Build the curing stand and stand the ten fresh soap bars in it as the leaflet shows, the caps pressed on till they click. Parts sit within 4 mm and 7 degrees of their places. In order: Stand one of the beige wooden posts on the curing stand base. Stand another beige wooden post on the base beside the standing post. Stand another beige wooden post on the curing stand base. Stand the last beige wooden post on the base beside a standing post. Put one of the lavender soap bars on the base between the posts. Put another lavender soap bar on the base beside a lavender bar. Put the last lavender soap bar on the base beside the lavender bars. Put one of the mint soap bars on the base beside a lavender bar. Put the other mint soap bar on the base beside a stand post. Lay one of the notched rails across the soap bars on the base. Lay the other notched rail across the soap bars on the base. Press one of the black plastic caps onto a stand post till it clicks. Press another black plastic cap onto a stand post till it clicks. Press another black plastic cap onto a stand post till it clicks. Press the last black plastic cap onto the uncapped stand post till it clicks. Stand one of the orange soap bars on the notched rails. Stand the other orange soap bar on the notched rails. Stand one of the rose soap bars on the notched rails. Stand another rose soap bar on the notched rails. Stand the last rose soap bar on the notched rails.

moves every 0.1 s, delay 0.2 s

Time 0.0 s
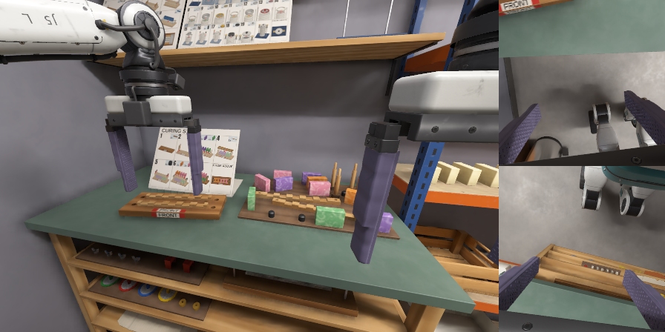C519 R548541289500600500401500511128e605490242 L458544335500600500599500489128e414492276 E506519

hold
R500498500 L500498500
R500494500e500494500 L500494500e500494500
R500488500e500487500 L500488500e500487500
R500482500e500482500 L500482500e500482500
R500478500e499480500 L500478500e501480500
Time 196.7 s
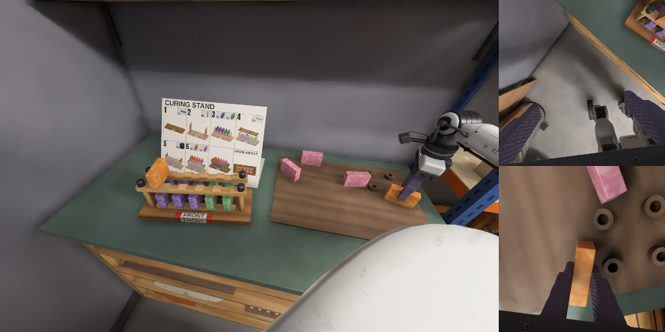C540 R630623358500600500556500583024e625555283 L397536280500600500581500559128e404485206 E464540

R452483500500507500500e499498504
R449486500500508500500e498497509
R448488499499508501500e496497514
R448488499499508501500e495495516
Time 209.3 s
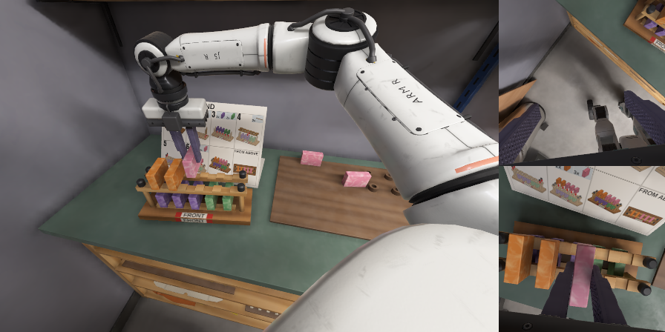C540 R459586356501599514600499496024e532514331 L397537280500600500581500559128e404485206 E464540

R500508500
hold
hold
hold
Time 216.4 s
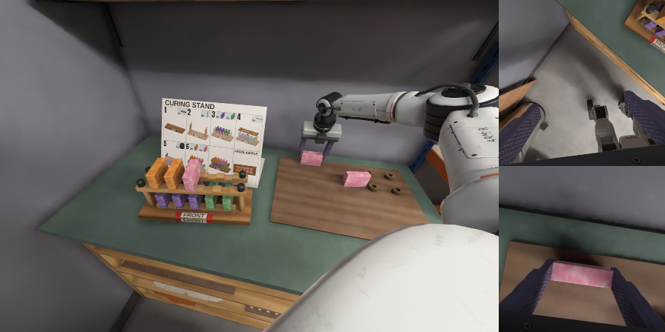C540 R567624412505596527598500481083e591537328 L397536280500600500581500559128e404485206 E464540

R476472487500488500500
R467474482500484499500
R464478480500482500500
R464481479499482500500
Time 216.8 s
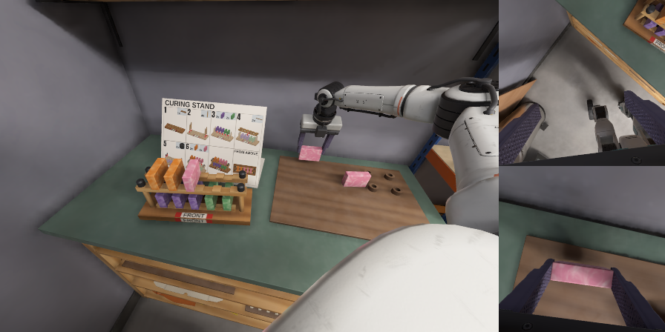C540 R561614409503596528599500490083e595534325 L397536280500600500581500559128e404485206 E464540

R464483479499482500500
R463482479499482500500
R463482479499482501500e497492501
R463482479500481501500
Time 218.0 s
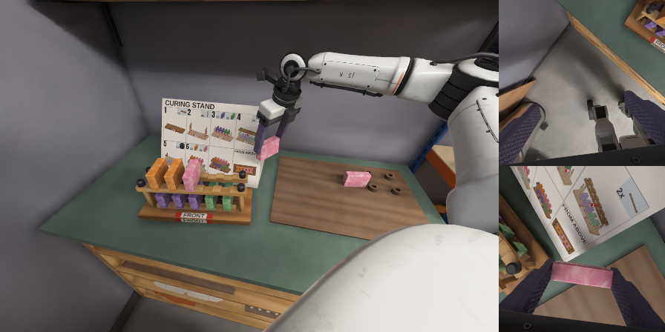C540 R513589381482596521574499567083e589527328 L397537280500600500581500559128e404485206 E464540

R464483479500482500500
R464485479499482500500
R465487478500482500500
R465489478500482501500
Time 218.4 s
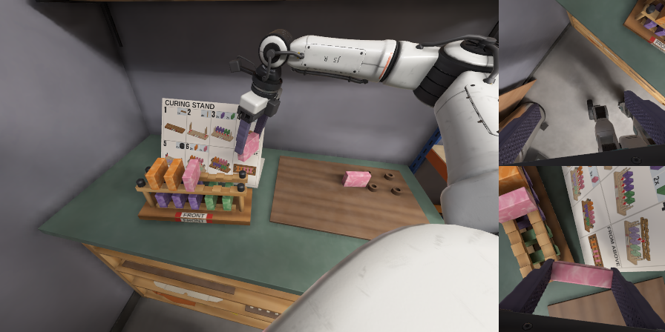C540 R497581371477596515552499585083e581521330 L397536280500600500581500559128e404485206 E464540

R465493478500482501500e477491504
R465502479500482500500
R466513480500483500500
R474522484500487500500
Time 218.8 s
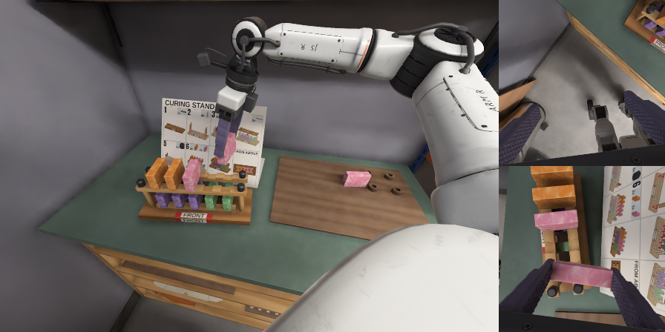C540 R481577361474596507526500597083e570518333 L397536280500600500581500559128e404485206 E464540

R485527491500492501500
R494525496
R499520498
R500512500500500500500
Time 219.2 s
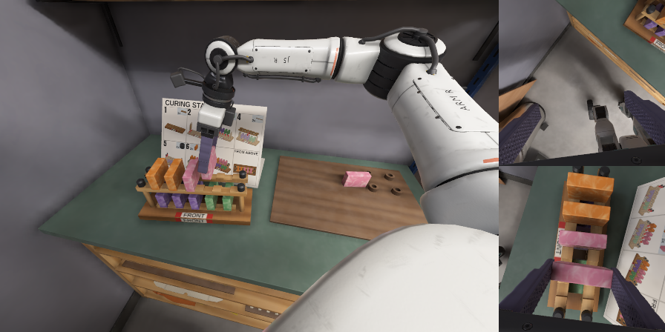C540 R470586354473596502506500600083e561520335 L397537280500600500581500559128e404485206 E464540

R500504500
hold
hold
hold
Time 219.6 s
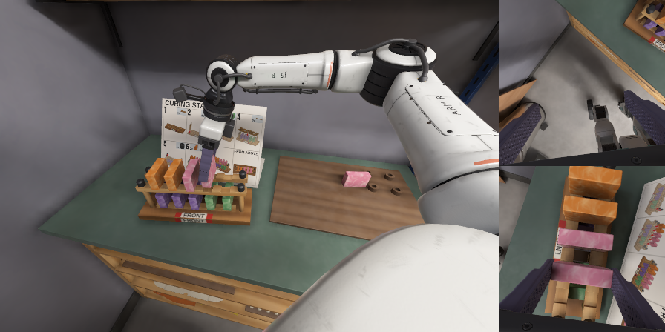C540 R470592354473596502506500600083e561523336 L397537280500600500581500559128e404485206 E464540

R500504500500499500500
R500508500
R501509500
R501508500
R500506500
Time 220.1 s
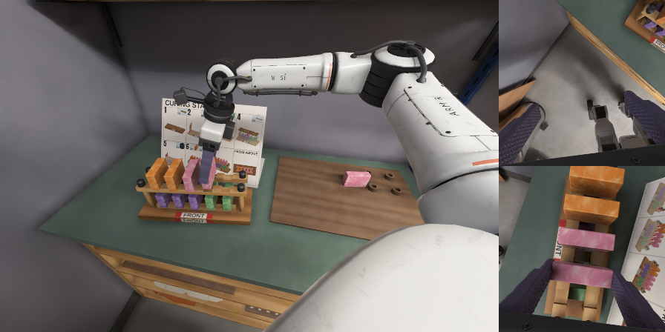C540 R470594354473596501505500600083e561524336 L397537280500600500581500559128e404485206 E464540

R500505500
R500503500
hold
hold
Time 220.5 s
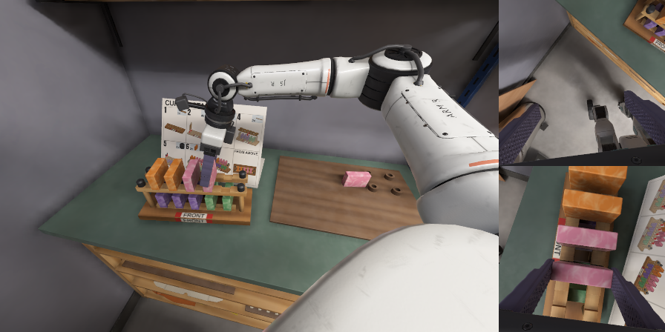C540 R470597354473596501505500600083e561525336 L397537280500600500581500559128e404485206 E464540

R500501500500500500515
hold
hold
hold
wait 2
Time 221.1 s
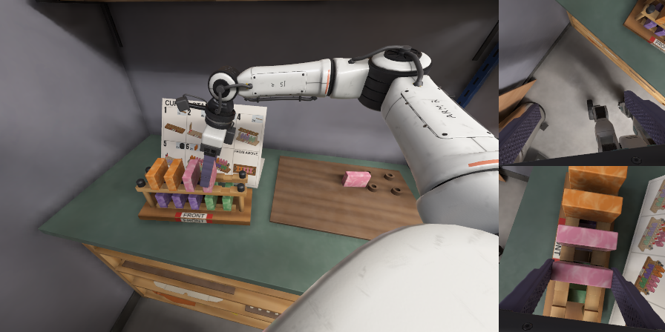C540 R470597354472596501505500600087e561525336 L397537280500600500581500559128e404485206 E464540

R500497500
R500487500
R501474500
R505462501e505482495
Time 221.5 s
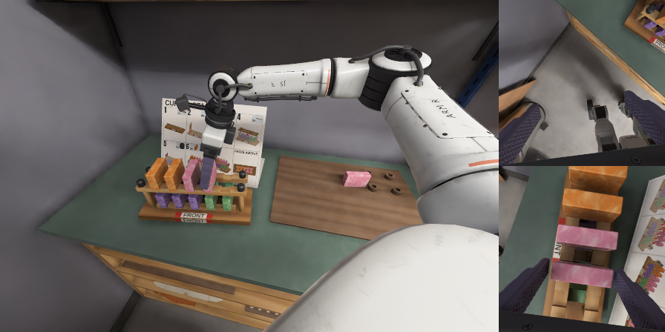C540 R470596354473596501505500600098e561525336 L397537280500600500581500559128e404485206 E464540

R512455502500500499460e508481494
R529464505500500498460e519489494
R544479508500499497460e531497493
R552493510500499497500e536504492
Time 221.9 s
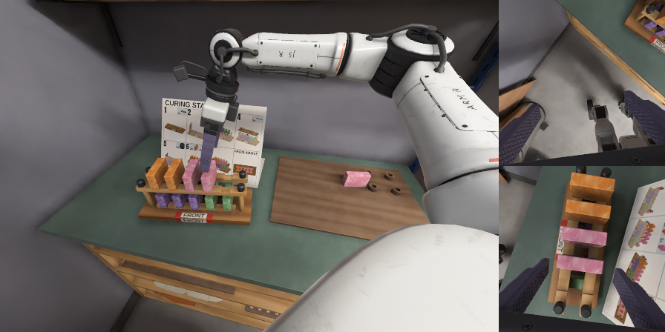C540 R474579355473596502505500600098e564519334 L397537280500600500581500559128e404485206 E464540

R554504510499500496500e536509491
R553512510499500496470e535513490
R552516510500500496500e533514489
R552518510500500496500
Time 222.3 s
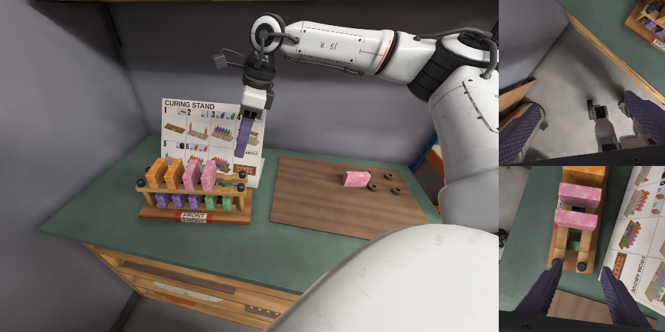C540 R497577359477597501504500600050e579520331 L397537280500600500581500559128e404485206 E464540

R552519510499500496500
R552520510499500496500
R551519509500500496500
R551519509500499496500
